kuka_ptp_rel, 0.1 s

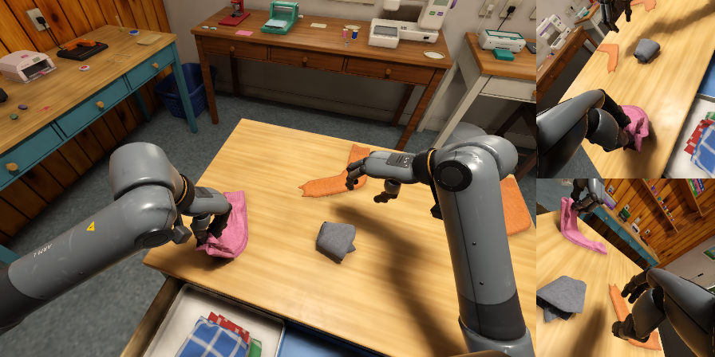R joints -5 24 13 139 53 -91 -29, 452 -273 234, 19 1 -98, 68 72 14, 45, tips 17 16 123, 26 78 124, 6 77 125, -13 40 66. L joints 26 50 -39 142 53 -91 22, 392 79 215, -14 20 -97, -59 77 24, 0, tips 15 -35 124, 24 -51 125, 6 -50 126, -14 -43 57. Torso joints 592. Base. Head -7 49. Camera 128 -10 679, 65 -8 -75, -12 -99 0

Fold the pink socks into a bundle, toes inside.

R: GRIP(46.1)
L: PTP_REL {A1 0.29, A2 -0.61, A3 -0.67, A4 -0.26, A5 -1.84, A6 -0.34, A7 2.44}
